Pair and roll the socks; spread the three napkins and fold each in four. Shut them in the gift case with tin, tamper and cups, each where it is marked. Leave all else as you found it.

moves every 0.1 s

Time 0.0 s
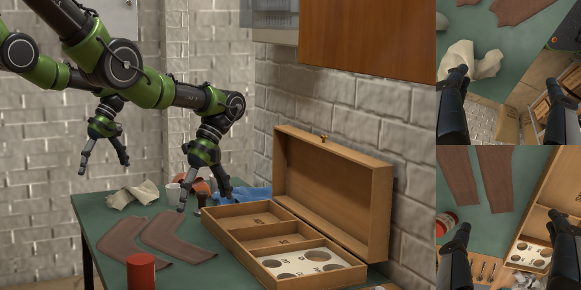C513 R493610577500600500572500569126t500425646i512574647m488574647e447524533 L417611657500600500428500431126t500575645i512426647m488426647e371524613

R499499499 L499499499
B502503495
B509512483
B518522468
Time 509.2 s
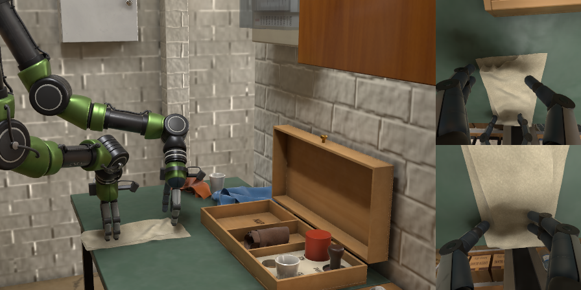C513 R428642609501600498536498407064t500459646i512540647m488540646e391562522 L470636621491600501522503402082t500536646i512438650m488437650e390553628

Lt500499500m500507501
Li500506500m500505500
Li500505500m500505500
Li500505499m500505499
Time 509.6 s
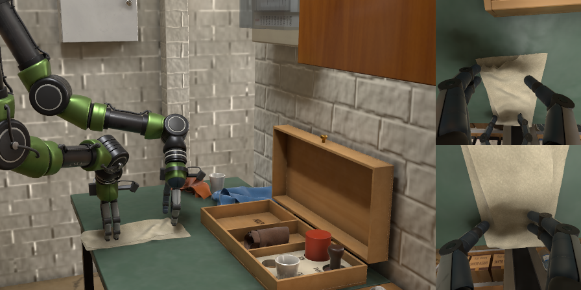C513 R428642609501600498536498407064t500459646i512540647m488540646e391562522 L470636622491600501522503402072t500536646i512447650m488446650e390553628

Li500505499m500505499
Li500505499m500505499
Li500505499m500506499
Li500505499m500506499
Li500505499m500506499
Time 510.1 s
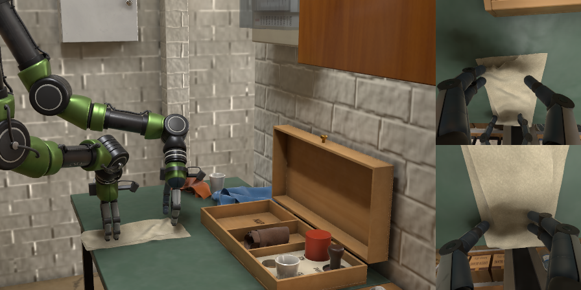C513 R428642609501600498536498407064t500459646i512540647m488540646e391562522 L470636622491600501522503402064t500536646i512455649m488454649e390553628

L499500500i500505499m500505499
L499502500i500505498m500505498
L499505500
L500508500
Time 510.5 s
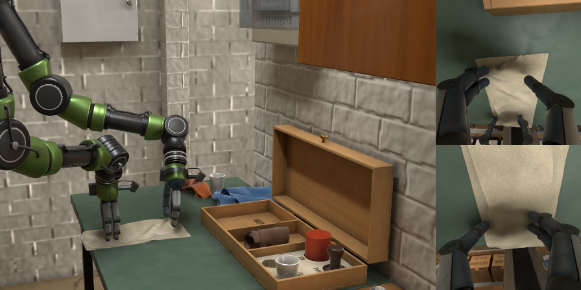C513 R428642609501600498536498407064t500459646i512540647m488540646e391562522 L470638622491600501522503402058t500536646i512460647m488460647e390553628

L500511500
L499512499
L499511499
L499509499
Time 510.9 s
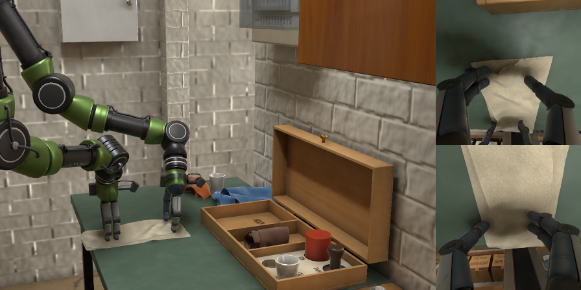C513 R428642609501600498536498407064t500459646i512540647m488540646e391562522 L470642622490600501522503402058t500536646i512461647m488460647e392552628

Rt500500499
L499503500
hold
hold
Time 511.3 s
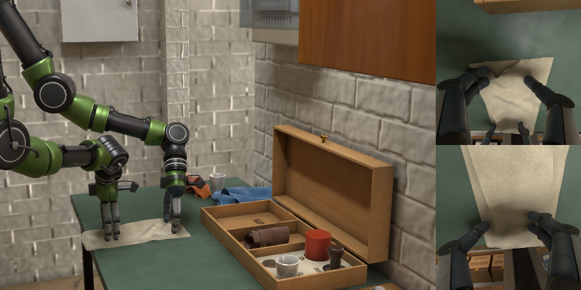C513 R428642609501600498536498407064t500459645i512540647m488540646e391562522 L470642621491600500521502402058t500535645i512461647m488460647e393552628

Rt500500501
hold
Lt500510500
Lt500522500
hold
Lt500518500
